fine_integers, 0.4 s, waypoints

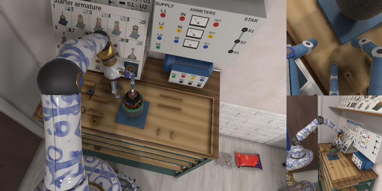R 544 4 49, -21 -36 -91, -53 82 -20, 77, tips 0 -46 147, 40 23 147, -40 23 146. Base. Camera 120 -158 797, 48 7 -87, 22 -97 4
54392,376,4862,7345,-27080,4285,7667,0,-4640,14679,4011,2307,14671,-4036,2275,14630,0,0,0

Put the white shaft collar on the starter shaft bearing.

54344,334,5409,7324,-27045,4317,7733,0,-4639,14684,4008,2295,14678,-4115,2283,14650,-1,4,0
